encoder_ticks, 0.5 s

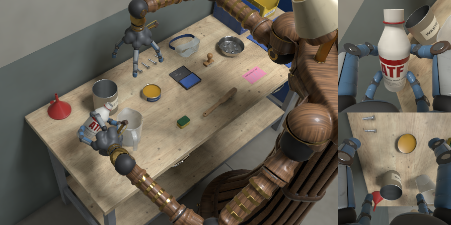R joints 53 94 -83 96 95 -96 -46, 712 -321 252, 0 0 -100, 0 100 0, 195, tips 0 -110 179, 109 0 179, 0 109 179, -109 0 179. L joints 48 50 -74 95 -95 35 -127, 854 45 187, 55 -79 -25, -82 -56 -4, 89, tips 0 56 178, 53 -4 178, 4 -53 178, -54 3 178. Torso joints 376. Camera 582 1082 1624, -2 -62 -78, -100 -6 7
2654,3118,1101,3144,3125,954,1519,195,0,-110,179,109,0,179,0,109,179,-109,0,179,2600,2621,1203,3131,962,2449,607,89,0,56,178,53,-4,178,4,-53,178,-54,3,178,376

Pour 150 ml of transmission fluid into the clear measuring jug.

2653,3118,1101,3144,3125,954,1519,195,0,-110,179,109,0,179,0,109,179,-109,0,179,2661,2616,1165,3203,945,2486,557,74,0,40,173,31,13,171,-10,-31,171,-32,-14,171,376
